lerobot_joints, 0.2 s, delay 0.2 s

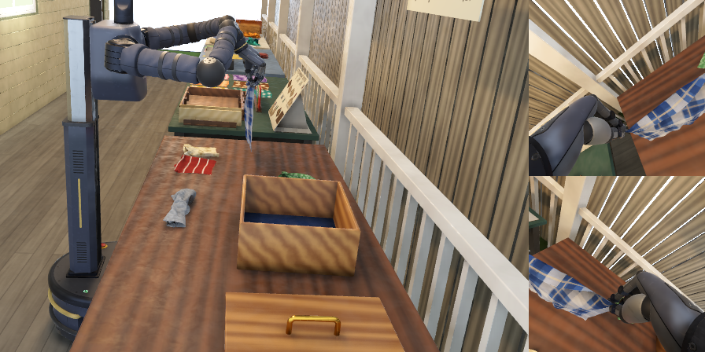R joints 86 28 -66 109 56 -102 71, 541 -70 322, 0 0 -100, 100 -2 0, 0, tips 15 42 125, 25 50 126, 3 44 123, -10 43 56, -22 42 51. L joints 97 48 -80 113 67 -85 63, 546 171 322, 0 0 -100, -100 2 0, 0, tips 13 -40 126, 22 -47 125, 5 -46 126, -10 -43 56, -22 -42 51. Torso joints 696. Base. Camera 325 -2143 686, 13 93 -33, 99 -11 8
{"right_j1.pos": 85.8, "right_j2.pos": 28.0, "right_j3.pos": -66.5, "right_j4.pos": 108.7, "right_j5.pos": 55.9, "right_j6.pos": -102.3, "right_j7.pos": 70.7, "right_grip.pos": 0, "right_thumb_x.pos": 14.7, "right_thumb_y.pos": 42.2, "right_thumb_z.pos": 124.5, "right_index_x.pos": 25.2, "right_index_y.pos": 50.1, "right_index_z.pos": 125.7, "right_middle_x.pos": 3.2, "right_middle_y.pos": 44.0, "right_middle_z.pos": 123.5, "right_ring_x.pos": -10.0, "right_ring_y.pos": 43.1, "right_ring_z.pos": 56.0, "right_little_x.pos": -21.8, "right_little_y.pos": 41.7, "right_little_z.pos": 51.1, "left_j1.pos": 97.1, "left_j2.pos": 48.2, "left_j3.pos": -80.1, "left_j4.pos": 113.0, "left_j5.pos": 67.3, "left_j6.pos": -85.2, "left_j7.pos": 62.9, "left_grip.pos": 0, "left_thumb_x.pos": 13.0, "left_thumb_y.pos": -40.2, "left_thumb_z.pos": 125.9, "left_index_x.pos": 22.5, "left_index_y.pos": -47.4, "left_index_z.pos": 124.7, "left_middle_x.pos": 4.6, "left_middle_y.pos": -46.4, "left_middle_z.pos": 125.6, "left_ring_x.pos": -9.7, "left_ring_y.pos": -42.6, "left_ring_z.pos": 55.9, "left_little_x.pos": -22.0, "left_little_y.pos": -41.7, "left_little_z.pos": 50.7, "t1.pos": 695.6, "forward.pos": 0.0, "left.pos": 0.0, "turn_left.pos": 0.0}

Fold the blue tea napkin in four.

{"right_j1.pos": 86.1, "right_j2.pos": 27.8, "right_j3.pos": -68.2, "right_j4.pos": 104.4, "right_j5.pos": 54.5, "right_j6.pos": -98.5, "right_j7.pos": 68.1, "right_grip.pos": 0, "right_thumb_x.pos": 16.5, "right_thumb_y.pos": 60.6, "right_thumb_z.pos": 117.2, "right_index_x.pos": 20.8, "right_index_y.pos": 38.8, "right_index_z.pos": 121.3, "right_middle_x.pos": 4.9, "right_middle_y.pos": 38.6, "right_middle_z.pos": 120.3, "right_ring_x.pos": -10.1, "right_ring_y.pos": 43.4, "right_ring_z.pos": 55.8, "right_little_x.pos": -21.4, "right_little_y.pos": 41.6, "right_little_z.pos": 51.1, "left_j1.pos": 95.9, "left_j2.pos": 46.4, "left_j3.pos": -80.6, "left_j4.pos": 108.6, "left_j5.pos": 65.0, "left_j6.pos": -82.8, "left_j7.pos": 60.8, "left_grip.pos": 0, "left_thumb_x.pos": 17.0, "left_thumb_y.pos": -64.7, "left_thumb_z.pos": 116.8, "left_index_x.pos": 20.5, "left_index_y.pos": -40.0, "left_index_z.pos": 120.9, "left_middle_x.pos": 4.6, "left_middle_y.pos": -37.7, "left_middle_z.pos": 120.3, "left_ring_x.pos": -9.8, "left_ring_y.pos": -42.2, "left_ring_z.pos": 56.1, "left_little_x.pos": -21.6, "left_little_y.pos": -41.6, "left_little_z.pos": 50.9, "t1.pos": 695.6, "forward.pos": -0.1, "left.pos": 0.0, "turn_left.pos": 0.0}
